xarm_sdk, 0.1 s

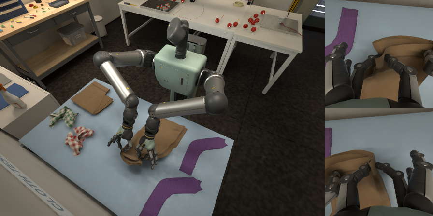R 649 -77 952, 58 -1 -81, 0 -100 1, 2, tips 0 -22 143, 23 78 145, 0 -2 143, -23 78 145. L 635 59 942, 58 0 -82, -2 -100 -1, 1, tips 0 21 144, 23 -77 145, 0 2 144, -23 -77 146. Base. Camera 847 301 1824, -53 -29 -80, -48 88 0
right.set_servo_cartesian([649.0, -77.2, 952.0, 179.2, -35.5, 0.2])
right.set_gripper_position(16)
right.move_thumb(0.0, -22.2, 143.5)
right.move_index(23.0, 77.6, 145.1)
right.move_middle(0.0, -2.2, 143.5)
right.move_ring(-23.0, 77.7, 144.9)
left.set_servo_cartesian([634.8, 59.5, 942.1, -179.2, -35.4, -1.4])
left.set_gripper_position(9)
left.move_thumb(0.0, 20.7, 143.8)
left.move_index(23.0, -77.5, 145.2)
left.move_middle(0.0, 1.7, 144.5)
left.move_ring(-23.0, -77.4, 145.5)
base.move(0.0, 0.0, 0.0)

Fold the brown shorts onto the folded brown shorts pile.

right.set_servo_cartesian([645.7, -77.9, 971.5, 179.2, -39.4, 0.3])
right.set_gripper_position(0)
right.move_thumb(0.0, -8.4, 138.6)
right.move_index(23.0, 77.7, 145.0)
right.move_middle(0.0, -20.0, 132.1)
right.move_ring(-23.0, 77.8, 144.8)
left.set_servo_cartesian([633.3, 60.0, 961.5, -179.4, -38.7, -1.3])
left.set_gripper_position(0)
left.move_thumb(0.0, 6.9, 138.7)
left.move_index(23.0, -77.5, 145.5)
left.move_middle(0.0, 21.5, 131.9)
left.move_ring(-23.0, -78.1, 144.9)
base.move(0.2, 0.1, 0.0)
